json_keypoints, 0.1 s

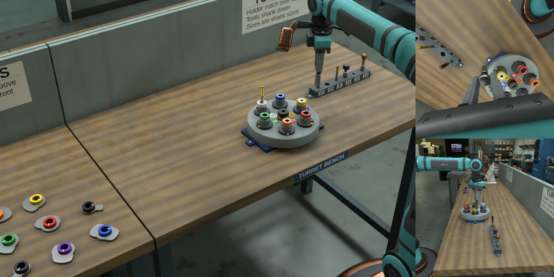R 617 -37 195, 1 -1 -100, -87 50 -1, 25. Base. Camera -675 1038 1102, 72 -37 -59, -47 -88 -3
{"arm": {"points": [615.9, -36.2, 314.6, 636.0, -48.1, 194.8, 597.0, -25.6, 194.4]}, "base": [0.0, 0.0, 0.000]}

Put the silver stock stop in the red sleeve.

{"arm": {"points": [575.9, 13.5, 323.6, 585.1, 8.5, 203.6, 567.4, 18.7, 203.5]}, "base": [-0.1, -0.2, 0.000]}
